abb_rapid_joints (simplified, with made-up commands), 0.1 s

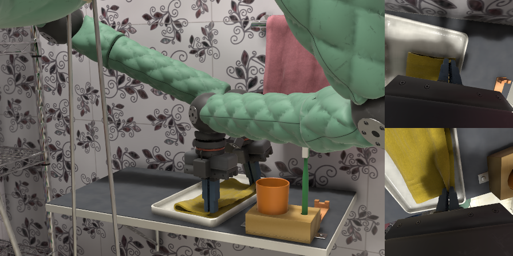R joints 27 30 -71 103 35 -85 64, 530 -38 30, -1 0 -100, 4 -100 0, 4. L joints 56 21 -99 83 42 -58 -100, 742 -27 29, 28 -7 -96, 2 -100 8, 4. Torso joints 944. Camera -339 -650 410, 78 59 -19, 60 -80 -3
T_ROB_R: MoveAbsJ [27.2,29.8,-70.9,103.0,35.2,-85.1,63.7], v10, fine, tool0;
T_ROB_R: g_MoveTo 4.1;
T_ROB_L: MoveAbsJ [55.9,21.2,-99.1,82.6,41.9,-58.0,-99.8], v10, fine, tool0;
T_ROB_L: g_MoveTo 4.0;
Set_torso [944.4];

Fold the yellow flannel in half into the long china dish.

T_ROB_R: MoveAbsJ [27.2,29.7,-71.0,103.0,35.0,-85.4,63.8], v10, fine, tool0;
T_ROB_R: g_MoveTo 36.1;
T_ROB_L: MoveAbsJ [56.0,21.1,-99.1,82.6,42.0,-58.1,-99.8], v10, fine, tool0;
T_ROB_L: g_MoveTo 36.0;
